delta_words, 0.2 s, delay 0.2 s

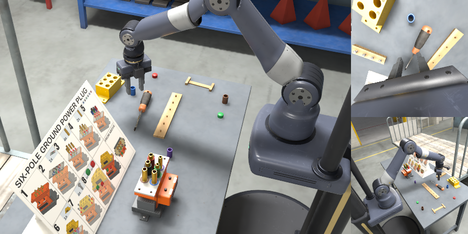R -102 972 1201, 1 100 -1, 87 0 49, 38. Base. Camera 1893, 3 68 74, 100 -4 0

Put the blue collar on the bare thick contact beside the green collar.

R left 16 down 24 away 84 tipaway 0 B500500500
